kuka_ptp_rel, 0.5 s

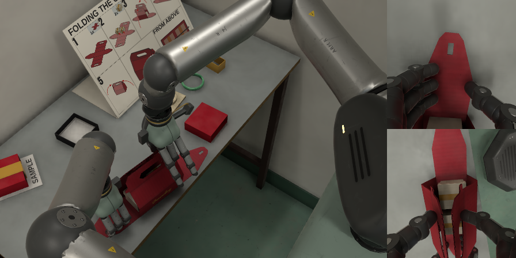R joints 115 25 -121 101 -66 18 -3, 535 -135 128, 1 1 -100, -97 23 -1, 29, tips 0 -28 144, 23 95 136, 0 19 143, -23 95 136. L joints 100 5 -125 76 -59 18 -30, 581 36 20, 0 -1 -100, 98 -22 0, 34, tips 0 26 145, 23 -25 147, 0 -25 147, -23 -24 146. Torso joints 714. Base. Camera 101 373 1089, 34 -51 -79, -83 -55 0

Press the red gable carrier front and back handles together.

R: GRIP(64.4)
R: SET_thumb({thumb_x 0.0, thumb_y -11.6, thumb_z 0.1})
R: SET_index({index_x 0.0, index_y 3.1, index_z -3.6})
R: SET_middle({middle_x 0.0, middle_y 15.5, middle_z 1.7})
R: SET_ring({ring_x 0.0, ring_y 3.1, ring_z -3.5})
L: GRIP(33.7)
